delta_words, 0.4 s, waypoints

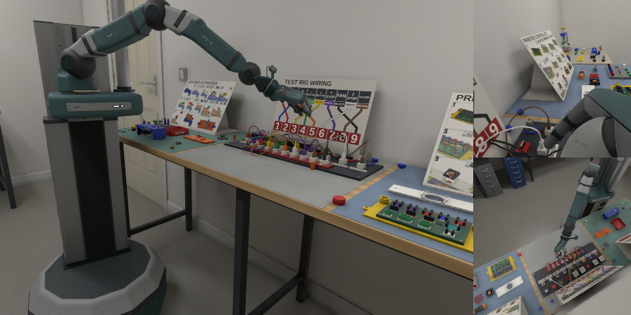R 242 121 1017, 57 69 45, 65 -4 -76, 9, tips 15 30 124, 15 64 125, 6 44 74. Base. Camera 297, 1 27 96, 100 -3 0

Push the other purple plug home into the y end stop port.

R left 63 up 20 near 61 cw 5 open 1t500500500i500500500m500500500 B500500500
